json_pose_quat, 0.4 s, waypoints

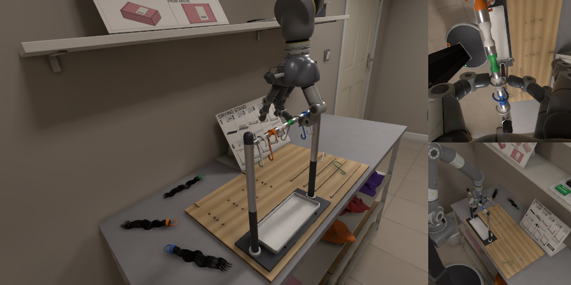R 431 -62 358, 0 -1 -100, 85 -53 0, 29, tips 0 -28 158, 30 103 173, 0 24 160, -30 102 173. Base. Camera 314 541 588, 49 -76 -42, -86 -49 -12
{"arm": {"position": [0.431, -0.062, 0.358], "rotation": [0.003, 0.875, 0.484, -0.003], "gripper": 0.029, "thumb": [0.000, -0.028, 0.158], "index": [0.030, 0.103, 0.173], "middle": [0.000, 0.024, 0.160], "ring": [-0.030, 0.102, 0.173]}, "base": [0.000, 0.000, 0.000]}

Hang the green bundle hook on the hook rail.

{"arm": {"rotation": [0.003, 0.877, 0.480, -0.003], "gripper": 0.037, "thumb": [0.000, -0.031, 0.158], "index": [0.030, 0.114, 0.165], "middle": [0.000, 0.028, 0.160], "ring": [-0.030, 0.115, 0.165]}}
